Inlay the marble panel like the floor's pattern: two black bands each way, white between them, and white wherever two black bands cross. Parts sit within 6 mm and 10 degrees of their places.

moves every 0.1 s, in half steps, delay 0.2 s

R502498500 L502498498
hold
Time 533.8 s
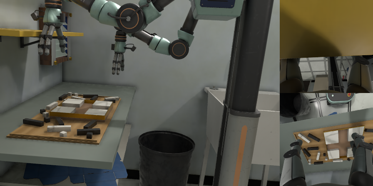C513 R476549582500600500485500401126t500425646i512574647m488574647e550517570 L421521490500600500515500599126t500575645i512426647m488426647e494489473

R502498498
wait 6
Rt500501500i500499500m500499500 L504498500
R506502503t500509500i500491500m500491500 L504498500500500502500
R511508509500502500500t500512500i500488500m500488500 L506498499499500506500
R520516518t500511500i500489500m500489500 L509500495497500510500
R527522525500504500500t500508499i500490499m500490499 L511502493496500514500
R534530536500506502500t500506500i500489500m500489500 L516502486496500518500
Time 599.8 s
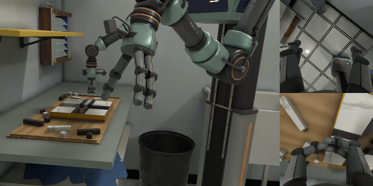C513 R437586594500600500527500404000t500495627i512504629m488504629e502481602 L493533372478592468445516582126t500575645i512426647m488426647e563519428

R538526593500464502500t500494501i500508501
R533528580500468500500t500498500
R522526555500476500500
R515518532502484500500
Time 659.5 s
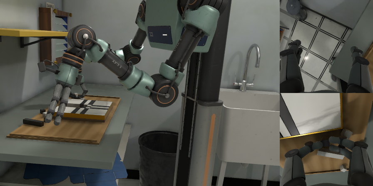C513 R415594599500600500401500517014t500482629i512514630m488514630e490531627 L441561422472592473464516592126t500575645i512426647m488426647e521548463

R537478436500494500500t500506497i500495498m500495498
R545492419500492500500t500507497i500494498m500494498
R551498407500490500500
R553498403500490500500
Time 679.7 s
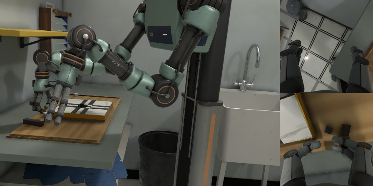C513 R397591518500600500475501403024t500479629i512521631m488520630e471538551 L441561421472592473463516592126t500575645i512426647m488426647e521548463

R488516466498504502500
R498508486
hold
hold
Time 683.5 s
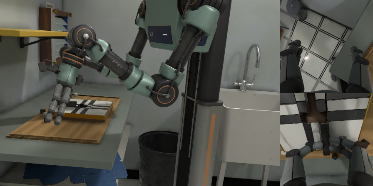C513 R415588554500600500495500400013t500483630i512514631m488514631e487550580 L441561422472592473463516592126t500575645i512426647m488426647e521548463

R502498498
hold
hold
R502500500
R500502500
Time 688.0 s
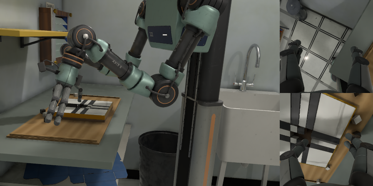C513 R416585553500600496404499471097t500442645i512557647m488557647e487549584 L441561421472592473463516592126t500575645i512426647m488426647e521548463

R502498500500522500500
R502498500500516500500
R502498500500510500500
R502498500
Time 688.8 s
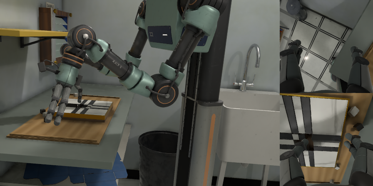C513 R416585553500600495400500494097t500442645i512557647m488557647e487549584 L441561421472592473463516592126t500575645i512426647m488426647e521548463

hold
R504504500
R504512500
R502516500
R502518500
R502516500
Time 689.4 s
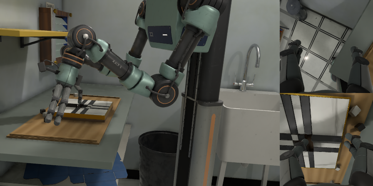C513 R416587553500600496400500494097t500442645i512557647m488557647e487550584 L441561421472592473463516592126t500575645i512426647m488426647e521548463

R502512500
hold
hold
Rt500504500i500496500m500496500
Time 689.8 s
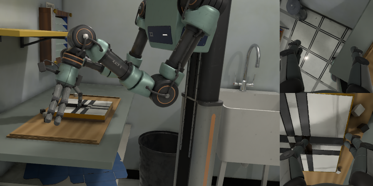C513 R416591553500600496400500494097t500442645i512557647m488557647e488550584 L441561421472592473463516592126t500575645i512426647m488426647e521548463

Ri500490500m500495500
Rt500504500i500496500m500495500
Rt500503500i500496500m500495500
Ri500501500m500495500
Rt500498500i500500499m500499500
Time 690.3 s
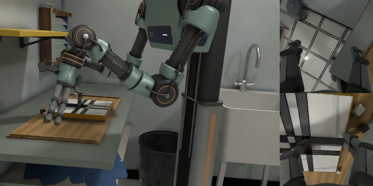C513 R416591553500600496400500494088t500446645i512551647m488553646e489550584 L441561421472592473463516592126t500575645i512426647m488426647e521548463

Rt500505501i500495500m500494501
Rt500513500i500489500m500489500
Rt500519500i500485500m500485500
Ri500488500m500484500
R504496500t500518499i500488499m500479499
R504490500t500517499i500489500
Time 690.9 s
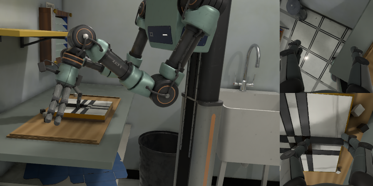C513 R416591553500600495400499494082t500449646i512546647m488552646e488550584 L441561421472592473463516592126t500575645i512426647m488426647e521548463

R502484500498500500500t500515499i500494500m500482500
R500482498494500501500t500511499i500500501m500484500
R500482498488500503500t500508500i500503500m500486500
R500486498480500502500t500506500i500505500m500487500
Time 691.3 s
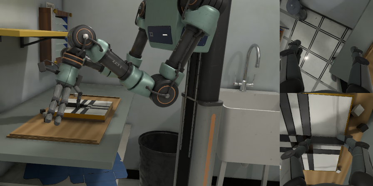C513 R416589553500600495400500494076t500451646i512535646m488553646e488550584 L441561421472592473463516592126t500575645i512426647m488426647e521548463

R502488498470500501500t500504500i500506500m500489500
R502492496464500502500t500503500i500505500m500491500
R502494496462500502500t500502500i500504500m500492500
R503498494462500502500t500502500i500504500
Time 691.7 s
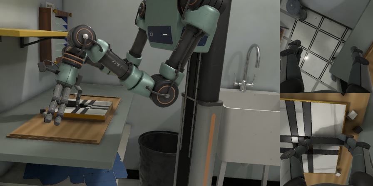C513 R416586552499598480400498494079t500449645i512539647m488553646e488548593 L441561421472592473464516592126t500575645i512426647m488426647e521548463

R501500494462500502500t500502500m500494500
R503502494461500504500
R503504494461500504500
R503504494462500502500
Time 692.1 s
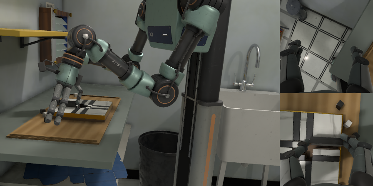C513 R416586551498589454400495495083t500447645i512544647m488551646e490543608 L441561422472592473464516592126t500575645i512426647m488426647e521548463

R503504494466500502500t500504500m500493500
R502504496476500501500t500505500i500499500
R502502496484500502500
R502498498492500501500m500492501
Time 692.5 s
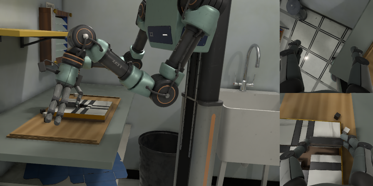C513 R416587549497573432400492497083t500447645i512545647m488551646e492540616 L441561422472592473463516592126t500575645i512426647m488426647e521548463

Rt500506501i500499500
hold
R502498498m500492500
Rt500507500i500498500m500491500
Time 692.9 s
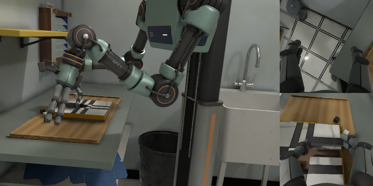C513 R416587549496567426400492497083t500447645i512544647m488551646e493540617 L441561421472592473463516592126t500575645i512426647m488426647e521548463

R502502498m500490500
R502504500
R504504500m500491500
R504502498t500505500m500493500
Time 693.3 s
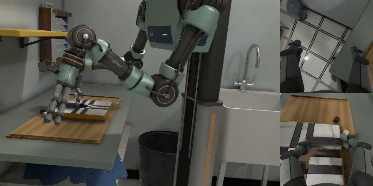C513 R415588548496567426400492497081t500448646i512543647m488551647e493540616 L441561421472592473463516592126t500575645i512426647m488426647e521548463

Rt500502500m500498500
Rt500499500i500501500m500501500
R502498500t500498500i500503500m500502500
Rt500496500i500504500m500503500
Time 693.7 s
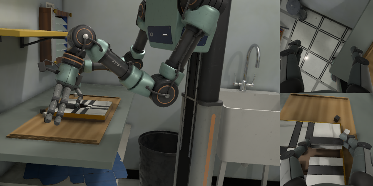C513 R416589548496567426400492497082t500448645i512542647m488552646e493540616 L441561422472592473463516592126t500575645i512426647m488426647e521548463

Rt500495500i500505500m500504500
Ri500511500m500504500
Rt500498500m500501500
Ri500507500
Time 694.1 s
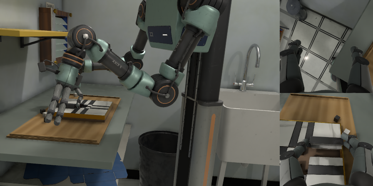C513 R416589549496567426400492497091t500443645i512547647m488556646e493540616 L441561422472592473464516592126t500575645i512426647m488426647e521548463

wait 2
Rt500501500i500501500
hold
R502494498
R502488498
R502480498
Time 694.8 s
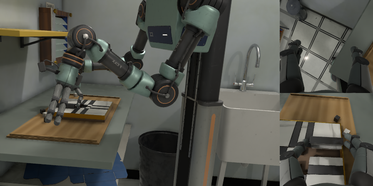C513 R416589549496567426400492497095t500443645i512555647m488556646e493540616 L441561421472592473463516592126t500575645i512426647m488426647e521548463

R502476500t500504500i500497500m500495500
R502478500504496504500t500512500i500489500m500488500
R502482498507492509500m500487499
R502484498513486513500t500508499i500489496m500488494
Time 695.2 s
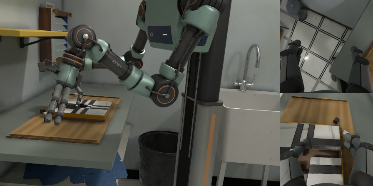C513 R416585548496567426400492497094t500444645i512555647m488555646e493539618 L441561421472592473463516592126t500575645i512426647m488426647e521548463

R502488498516480518500t500504497i500489489m500487487
R502492496518476520500t500504496i500487485m500488486
R500494496520476520500t500505493i500489488m500489490
R500498496520474520500t500509490i500490494m500490496
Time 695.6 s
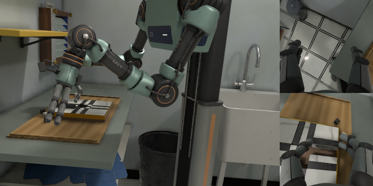C513 R416583549497572431402484488069t500455645i512542645m488540643e492539618 L441561422472592473463516592126t500575645i512426647m488426647e521548463

R502500496520474518500t500511489i500490498m500491499
R502500498520474518500t500509492i500494499m500495500
R502502498520472516500t500506496i500494500m500495500
R502502496521472514500t500505499i500496500
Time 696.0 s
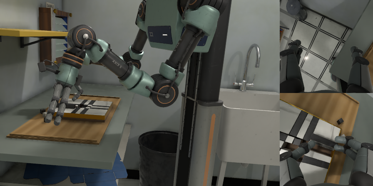C513 R416583548497582443411472464042t500466634i512526631m488525631e490541613 L441561421472592473463516592126t500575645i512426647m488426647e521548463

R502500496519472514500t500505500
R502502496519472514500t500506500
R502502496521470514500t500504499i500499499m500499499
R502502496521470512500t500505498i500498498m500497498
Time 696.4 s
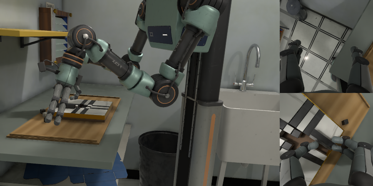C513 R416584548498589455424469442029t500473630i512520631m488520631e489544606 L441561421472592473463516592126t500575645i512426647m488426647e521548463

R502502498519468510500t500500499i500499500m500499500
R502502498519468508500t500501500i500498500m500498500
R502504498519470508500t500500501i500501501m500502501
R502502496519470506500t500501501
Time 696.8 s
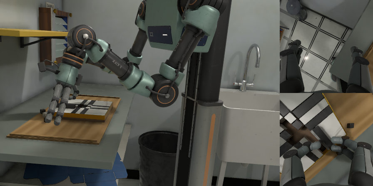C513 R416585548498595468443473422023t500479628i512519630m488518630e488547597 L441561421472592473463516592126t500575645i512426647m488426647e521548463

R502502496519468506500
R502502496519468506500
R502502496520468504500
R502500496520468502500
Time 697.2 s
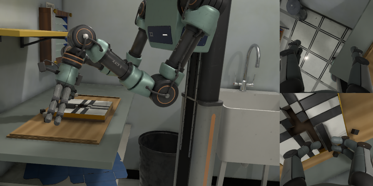C513 R416586548499598482464483408023t500479629i512519631m488520630e487549587 L441561421472592473463516592126t500575645i512426647m488426647e521548463

R502500498518470502500
R502498498514478500500
R502498498510484499500
hold
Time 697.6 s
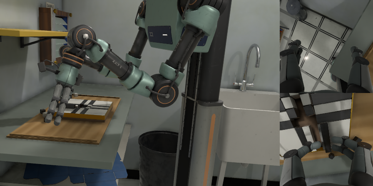C513 R416586547500600496488496401023t500479629i512520631m488520631e488550577 L441561421472592473463516592126t500575645i512426647m488426647e521548463

hold
hold
R502508500
R500516500
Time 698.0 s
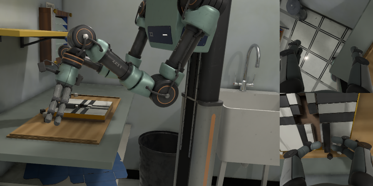C513 R416586547500600500495500400023t500479629i512520631m488520631e487550574 L441561421472592473463516592126t500575645i512426647m488426647e521548463

R502518500
R502514500
R502508500
R502502500
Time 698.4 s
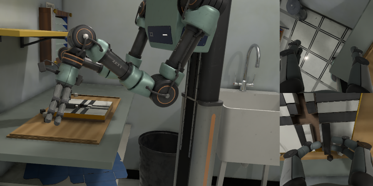C513 R415589547500600500495500400023t500479629i512520631m488520631e488550574 L441561421472592473463516592126t500575645i512426647m488426647e521548463

hold
Rt500505500i500495500m500495500
hold
Rt500505500i500495500m500495500
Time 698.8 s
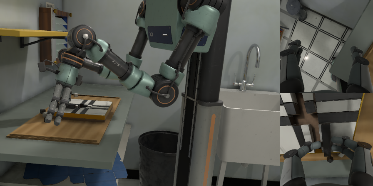C513 R415591547500600500495500400023t500479629i512520631m488520631e488550574 L441561421472592473463516592126t500575645i512426647m488426647e521548463

Rt500503500i500495500m500495500
Rt500499499i500499499m500499499
Rt500501498i500497498m500498498
R502498500t500503498i500496498m500497498
R502496500i500497499
R503492506
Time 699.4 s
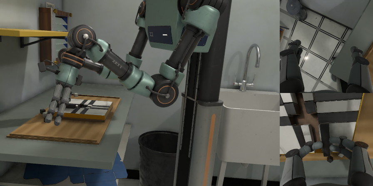C513 R415591547500600500495500400014t500483629i512514630m488515630e488550574 L441561421472592473463516592126t500575645i512426647m488426647e521548463

R504490521t500504498m500497499
R502490532t500505498i500497499
R502492534i500496499m500496499
R503494527t500506497i500495498
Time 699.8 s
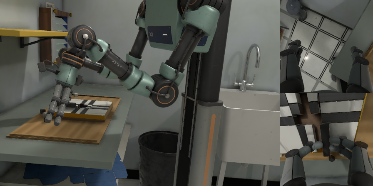C513 R416590550500600500495500400014t500483629i512514630m488514630e488550576 L441561421472592473464516592126t500575645i512426647m488426647e521548463

R503496512t500506497m500494498
Rt500507496i500494497
hold
Rt500509496i500493497m500493497
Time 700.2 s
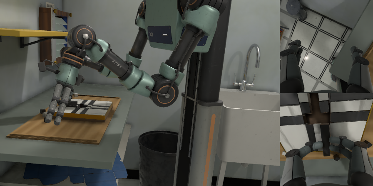C513 R416589554500600500495500400014t500483630i512514631m488514631e488550582 L441561422472592473463516592126t500575645i512426647m488426647e521548463

hold
Rt500510494i500492496m500492496
hold
R504500500
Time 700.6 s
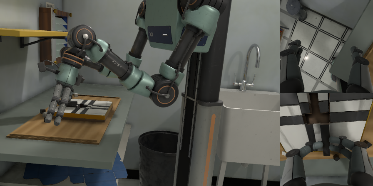C513 R416589554500600500495500400013t500483630i512514631m488514631e488550582 L441561421472592473463516592126t500575645i512426647m488426647e521548463

R504504500t500511493i500491495m500491495
R502506500
R502510500
R502514500
R502518500
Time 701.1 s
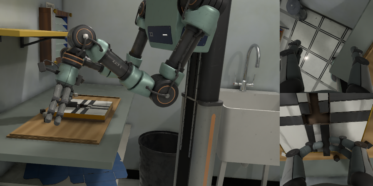C513 R416590554500600500495500400013t500483630i512514631m488514631e488550582 L441561421472592473463516592126t500575645i512426647m488426647e521548463

R500516500500500502500
R500510500
R498504500t500509495i500493497m500493497
Rt500503498i500497499m500498499
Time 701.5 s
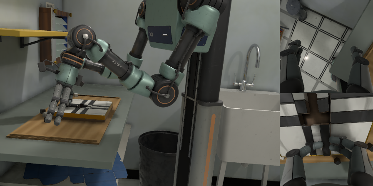C513 R416594554500600500495500400013t500483630i512514631m488514631e489550582 L441561421472592473463516592126t500575645i512426647m488426647e521548463

Rt500499500i500501500m500501500
Rt500497500i500502500m500502500
Rt500496500i500504500m500504500
Rt500495500i500505500m500505500
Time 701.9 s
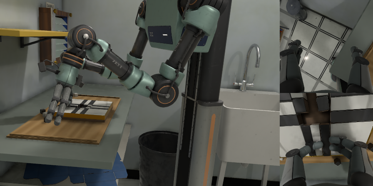C513 R415594554500600500495500400014t500483630i512514631m488514631e489550581 L441561421472592473463516592126t500575645i512426647m488426647e521548463

Rt500496500i500506500
Ri500504500
Ri500501500
Rt500501500
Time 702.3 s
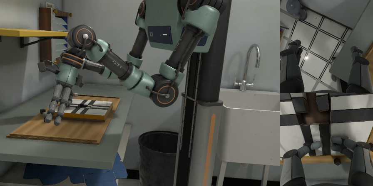C513 R415595554500600500495500400023t500478630i512519631m488519631e489550581 L441561421472592473463516592126t500575645i512426647m488426647e521548463

hold
R501492506500502500500
R498484516500504500500
R490480537500510500500
R481480560500518500500
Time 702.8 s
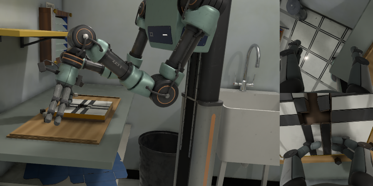C513 R415594555500600500494500400024t500479630i512520631m488520631e489550582 L441561421472592473463516592126t500575645i512426647m488426647e521548463

R475486582500528500500
R471494597500534500500
R470498603498536500500
R470500603500536500500
